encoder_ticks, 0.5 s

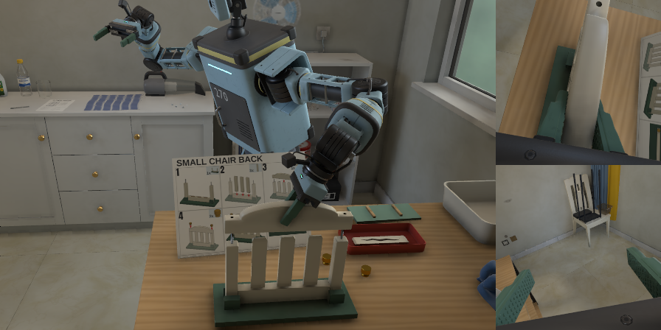R joints 71 68 -10 134 -101 65 22, 451 -261 539, 81 51 -29, 55 -83 9, 110. L joints 79 104 -69 79 123 -67 122, 362 686 272, 44 -23 -87, -46 -89 0, 26. Torso joints 467. Base. Camera 912 1336 812, -51 -75 -43, -83 55 3
2852,2824,1938,3570,897,2785,2293,110,2948,3226,1268,2944,3448,1289,3435,26,467,0,0,2048

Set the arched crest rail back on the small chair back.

2850,2825,1939,3570,898,2784,2293,110,2937,3220,1228,2944,3469,1334,3408,12,467,0,0,2048
